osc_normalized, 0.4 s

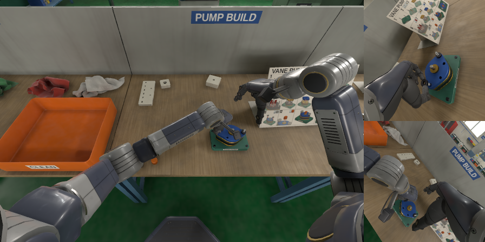R 463 -221 301, 0 0 -100, 92 39 0, 95, tips 15 -8 124, 23 102 125, 6 102 125, -10 40 66, -21 39 59. L 516 -175 98, 6 2 -100, -71 70 -3, 8, tips 17 -31 106, 18 -62 108, 7 -45 64, -10 -42 57, -22 -41 52. Base. Head 0 53. Camera 108 -2 706, 60 0 -80, 0 -100 0

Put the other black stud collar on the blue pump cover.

[0.000, 0.000, 0.000, 0.000, 0.000, 0.000, -0.99, 0.000, 0.000, 0.000, 0.000, 0.000, 0.000, 0.000, 0.000, 0.000, 0.000, 0.000, 0.000, 0.000, 0.000, 0.000, 0.000, -0.001, -0.030, 0.000, 0.000, 0.000, 1.00, 0.000, 0.000, 0.000, 0.000, 0.000, 0.000, 0.000, 0.000, 0.000, 0.000, 0.000, 0.000, 0.000, 0.000, 0.000, 0.000, 0.000, 0.000, 0.000, 0.000]
